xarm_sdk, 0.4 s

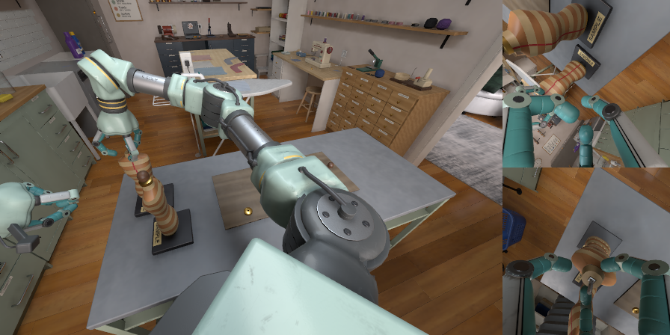R 637 -259 237, 13 15 -98, -62 -76 -20, 46, tips 0 -31 133, 27 16 133, -27 15 133. L 562 -74 243, 24 -59 -77, -29 71 -64, 9, tips 0 0 147, 17 -9 108, -16 -10 108. Base. Head -59 42. Camera 71 -73 597, 38 -63 -67, -85 -52 0
right.set_servo_cartesian([636.7, -259.0, 236.9, -168.4, -0.3, -39.4])
right.set_gripper_position(277)
right.move_thumb(0.0, -31.0, 132.9)
right.move_index(27.1, 15.7, 132.6)
right.move_middle(-27.1, 15.3, 132.6)
left.set_servo_cartesian([561.7, -74.1, 242.7, -140.2, -0.1, -158.0])
left.set_gripper_position(56)
left.move_thumb(0.0, -0.1, 146.9)
left.move_index(16.6, -9.4, 108.4)
left.move_middle(-16.2, -9.5, 107.9)
base.move(0.0, 0.0, 0.0)
head.move(-58.8, 42.1)

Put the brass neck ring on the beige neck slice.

right.set_servo_cartesian([620.3, -265.5, 267.8, -169.0, -0.5, -39.4])
right.set_gripper_position(276)
right.move_index(26.8, 15.4, 132.4)
right.move_middle(-27.0, 16.2, 132.7)
left.set_servo_cartesian([561.7, -73.9, 242.6, -140.1, -0.2, -158.0])
left.set_gripper_position(57)
left.move_thumb(0.0, 0.1, 147.0)
left.move_index(16.5, -9.8, 108.2)
left.move_middle(-16.2, -9.5, 108.3)
base.move(-0.1, -0.1, 0.0)
